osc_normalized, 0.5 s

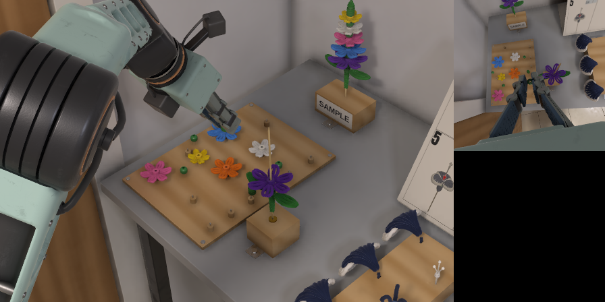R 588 -5 226, 53 -12 -84, -22 -98 0, 13. Base. Camera -152 -437 919, 65 38 -66, 46 -89 -6

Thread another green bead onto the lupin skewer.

[-0.085, -0.371, 0.201, 0.001, 0.002, -0.111, 0.99, 0.000, 0.000, 0.000]
